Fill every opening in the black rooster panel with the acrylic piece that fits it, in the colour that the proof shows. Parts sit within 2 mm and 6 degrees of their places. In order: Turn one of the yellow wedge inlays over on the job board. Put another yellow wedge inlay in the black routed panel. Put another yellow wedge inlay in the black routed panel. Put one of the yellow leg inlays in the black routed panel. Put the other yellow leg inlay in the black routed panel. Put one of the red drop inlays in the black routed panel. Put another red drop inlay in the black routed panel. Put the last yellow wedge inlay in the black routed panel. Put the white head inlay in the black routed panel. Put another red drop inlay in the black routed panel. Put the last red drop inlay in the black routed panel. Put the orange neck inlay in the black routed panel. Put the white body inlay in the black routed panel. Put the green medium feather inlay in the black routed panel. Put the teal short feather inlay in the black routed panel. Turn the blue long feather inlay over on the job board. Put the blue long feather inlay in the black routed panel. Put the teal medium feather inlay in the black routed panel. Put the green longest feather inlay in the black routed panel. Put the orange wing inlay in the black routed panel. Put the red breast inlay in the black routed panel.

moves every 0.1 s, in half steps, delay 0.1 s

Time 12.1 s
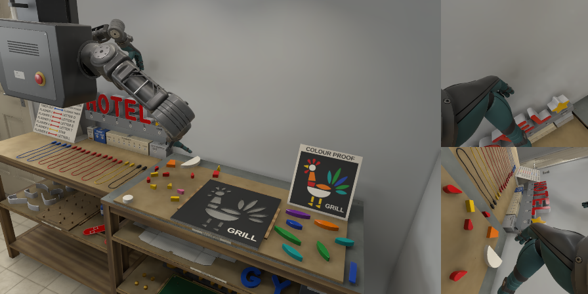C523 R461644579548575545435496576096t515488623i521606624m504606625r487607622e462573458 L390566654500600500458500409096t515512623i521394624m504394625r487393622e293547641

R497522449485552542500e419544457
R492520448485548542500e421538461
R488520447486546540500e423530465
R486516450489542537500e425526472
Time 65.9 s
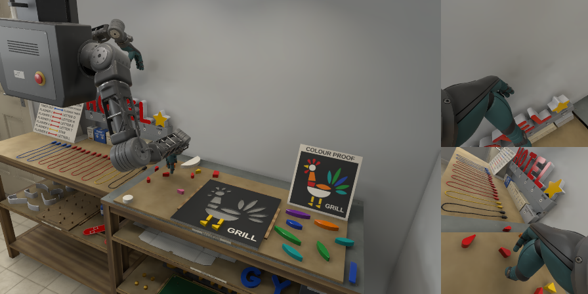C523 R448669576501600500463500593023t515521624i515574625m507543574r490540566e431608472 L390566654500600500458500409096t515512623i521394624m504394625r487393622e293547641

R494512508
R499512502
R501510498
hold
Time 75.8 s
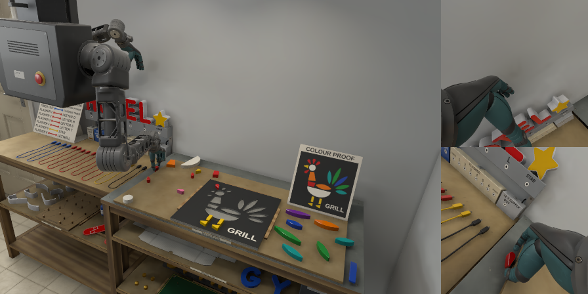C523 R429679596501600500526500597027t515518624i515576625m506543574r490540566e415616484 L390566654500600500458500409096t515512623i521394624m504394625r487393622e293547641

hold
hold
hold
Rt500505500i500495500
hold
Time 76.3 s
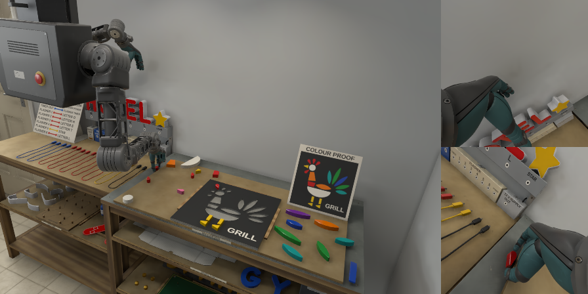C523 R429680596501600500526500597026t515518624i515575625m506543574r490540566e415616485 L390566654500600500458500409096t515512623i521394624m504394625r487393622e293547641

Ri500495500
Rt500503500i500495500
Rt500503500
Rt500500501i500498500
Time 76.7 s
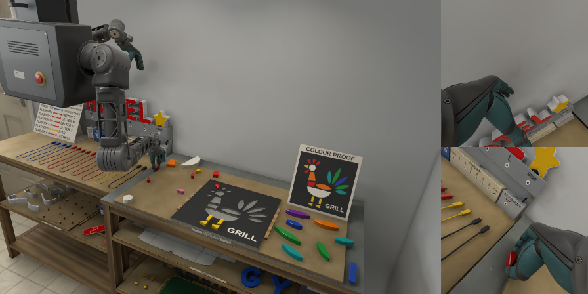C523 R429680596501600500526500597019t515523624i515570626m506543574r490540566e415616485 L390566654500600500458500409096t515512623i521394624m504394625r487393622e293547641

Rt500503499i500496499
Rt501508498i501492498m500500497r500500497
Rt501509498i501491498
Rt501509498i501491498m500500497r500500497
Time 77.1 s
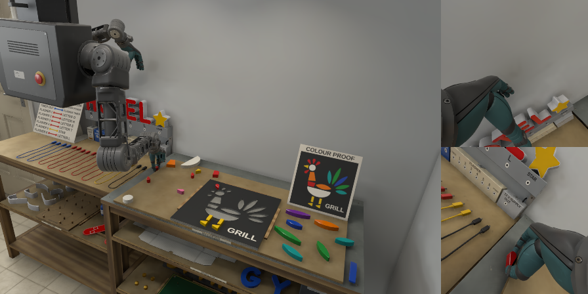C523 R429680596501600500526500597017t515524624i515568625m506544572r490540564e415616485 L390566654500600500458500409096t515512623i521394624m504394625r487393622e293547641

R500494500m500500497r500500497
R500480500m500500497
R504462498m500500497r500500497
R512446494
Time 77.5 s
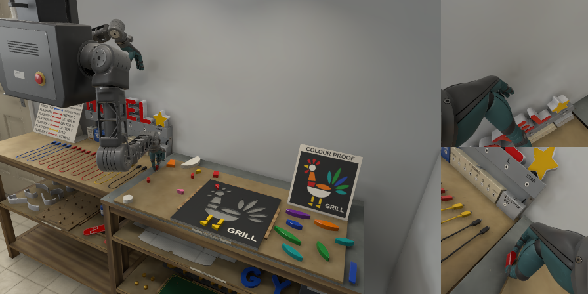C523 R429676596501600500526500597017t515524624i515568625m506544568r490540560e415616484 L390566654500600500458500409096t515512623i521394624m504394625r487393622e293547641

R534446483500502500500m500500497r500501497
R566454468500504500500
R594470452500506500500m500500497r500501498
R615486441500506500500
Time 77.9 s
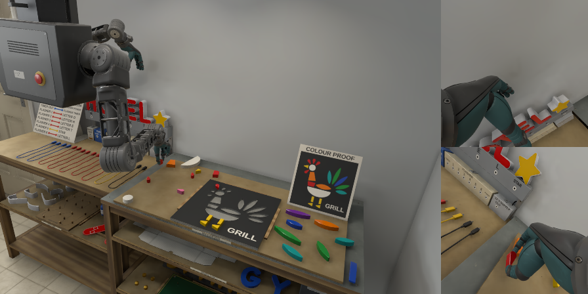C523 R441667590501600500528499596017t515524624i515568625m506544565r490541557e422613478 L390566654500600500458500409096t515512623i521394624m504394625r487393622e293547641

R625498435500508500500
R630500435500508500500m500501499r500501499
R629500433500508500500
R629500433500508500500
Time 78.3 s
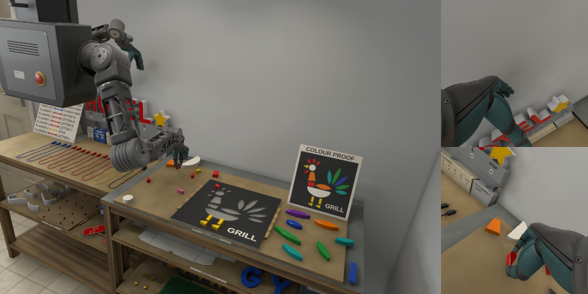C523 R466666577501600501532499595017t515524624i515568625m506544563r490542556e436604468 L390566654500600500458500409096t515512623i521394624m504394625r487393622e293547641

R629502433498508499500
R629502433498508499500
R629500433498508499500
R629498433501508498500e548454487
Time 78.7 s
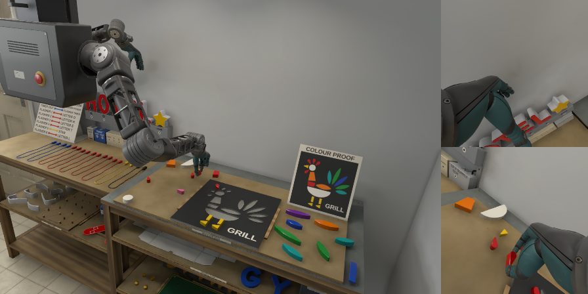C523 R492666563501600500537500593017t515524624i515568625m506545563r490542556e448593463 L390566654500600500458500409096t515512623i521394624m504394625r487393622e293547641

R621502437501508498500e542460495
R606508443500506500500e536470503
R579514458498504499500e528482509
R547520476e517496511
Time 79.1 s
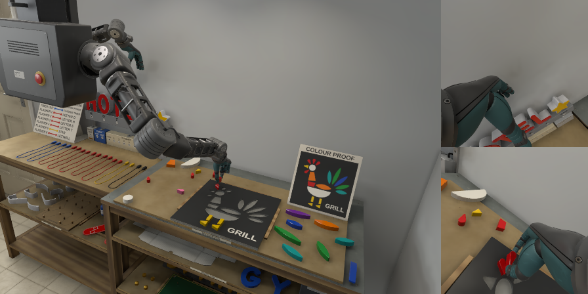C523 R514667552501600500540500591017t515524624i515568625m506545563r490542556e456587463 L390566654500600500458500409096t515512623i521394624m504394625r487393622e293547641

R519522489500502500500e505504509
R505522497500502500500e501508508
R500516500
R499510502
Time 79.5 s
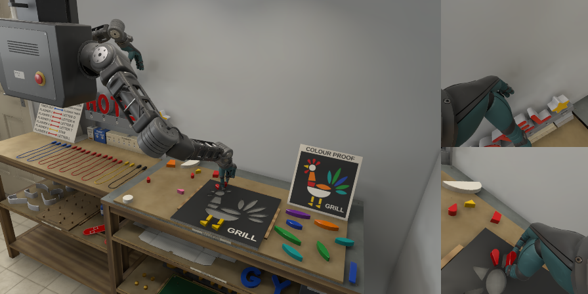C523 R517672550501600500541500591017t515524624i515568625m506545563r490542556e456587464 L390566654500600500458500409096t515512623i521394624m504394625r487393622e293547641

R500506500
hold
hold
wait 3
Rt499508498r500501500
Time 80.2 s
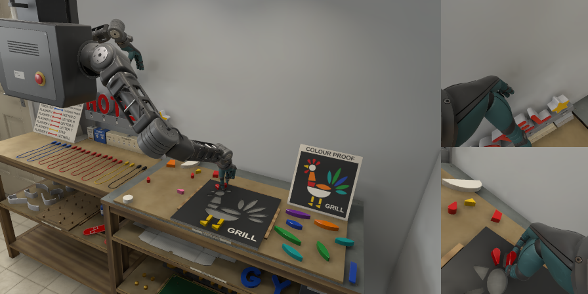C523 R517672550501600500541500591017t515524624i515568625m506545563r490542556e456588465 L390566654500600500458500409096t515512623i521394624m504394625r487393622e293547641

hold
hold
R498500503502500501500
R495502506503502502500t502509499
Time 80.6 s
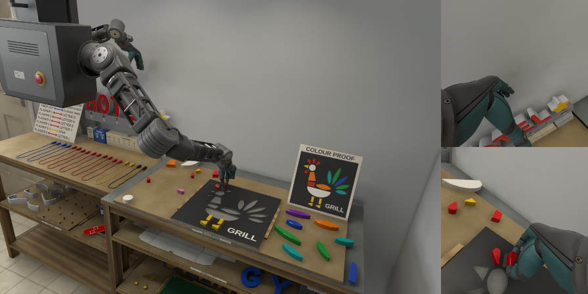C523 R516672551501600500541499591017t514524624i515568625m506545563r490543556e456588465 L390566654500600500458500409096t515512623i521394624m504394625r487393622e293547641

R495504506
R498506503
R500508500
R500508500
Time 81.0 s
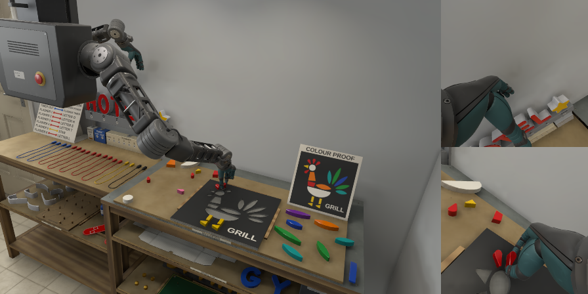C523 R516674551500600501542499591017t515524624i515568625m506545563r490543556e456589465 L390566654500600500458500409096t515512623i521394624m504394625r487393622e293547641

R500508500
R502508501
R500506500
hold
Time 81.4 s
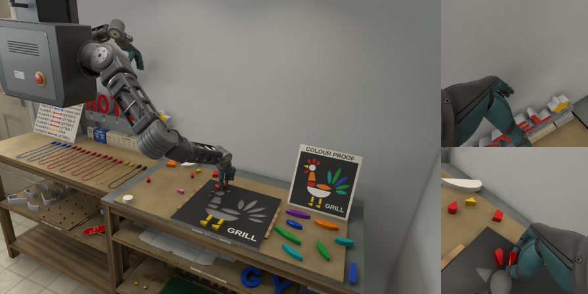C523 R516675552500600501542499591017t515524624i515568625m506545563r490543556e456590466 L390566654500600500458500409096t515512623i521394624m504394625r487393622e293547641

hold
hold
hold
Rt500504499i500496499
R500502500500502500500t501500500i500499500
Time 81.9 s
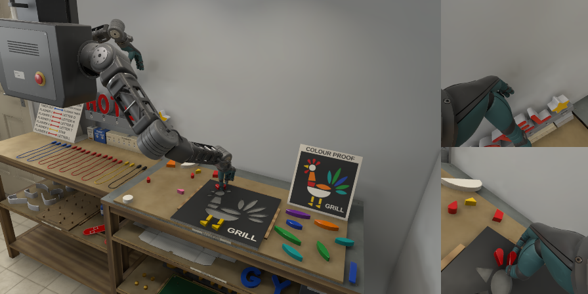C523 R516675551500600501542499591017t515524624i515568625m506545563r490543556e456590466 L390566654500600500458500409096t515512623i521394624m504394625r487393622e293547641

Rt500498500i500502500
R500500500500498500500t500496500i500504500
R500496500t500496500i500504500
R500494500i500503500m500500502r500499502
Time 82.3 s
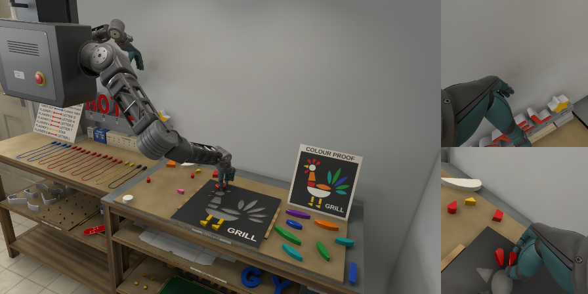C523 R516675552500600501542499591022t515521624i515571625m506545563r490543556e456589466 L390566654500600500458500409096t515512623i521394624m504394625r487393622e293547641

R500490500i500502500m500499506r500499505
R500484500m500500506r500497506
R499478502500496500500i500501500m500500506r500498506
R495474506500488500500m500500505r500499505
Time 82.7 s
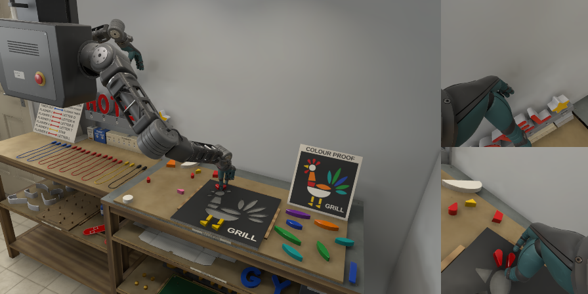C523 R516673552500600501542499591025t515519624i515574625m506544569r490541561e456588465 L390566654500600500458500409096t515512623i521394624m504394625r487393622e293547641

R488476516500466500500m500499504
R478480528500442500500r500500502
R469488539500422500500
R461494546500408500500m500500501
